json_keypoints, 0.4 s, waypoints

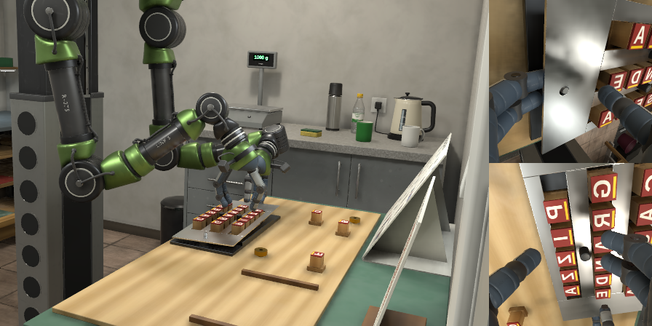R 463 -34 99, -1 13 -99, -100 3 1, 54, tips 0 -36 145, 12 35 147, -12 35 147. L 423 143 54, 0 -53 -85, 0 -85 53, 46, tips 0 34 145, 12 -26 145, -12 -33 146. Base. Camera 937 -1173 442, -37 91 -19, 92 39 5
{"right": {"points": [463.7, -50.0, 218.1, 499.8, -35.2, 98.8, 425.8, -33.0, 99.6], "thumb": [0.0, -35.9, 145.5], "index": [11.5, 35.3, 146.7], "middle": [-11.5, 35.2, 146.5]}, "left": {"points": [422.4, 206.7, 155.2, 422.9, 114.7, 71.4, 422.7, 170.8, 36.0], "thumb": [0.0, 34.0, 145.3], "index": [11.5, -25.5, 145.0], "middle": [-11.5, -33.3, 146.4]}, "base": [0.0, 0.0, 0.000]}

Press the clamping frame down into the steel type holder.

{"right": {"points": [558.3, -120.2, 203.0, 588.5, -122.8, 81.8, 519.9, -113.6, 84.3], "thumb": [0.0, -33.6, 145.0], "index": [11.5, 33.5, 146.2], "middle": [-11.5, 33.4, 147.1]}, "left": {"points": [423.0, 216.4, 157.0, 423.2, 121.7, 74.9, 422.7, 183.1, 36.1], "thumb": [0.0, 33.7, 145.2], "index": [11.5, -38.3, 147.4], "middle": [-11.5, -33.0, 146.2]}, "base": [0.6, 0.1, 0.000]}
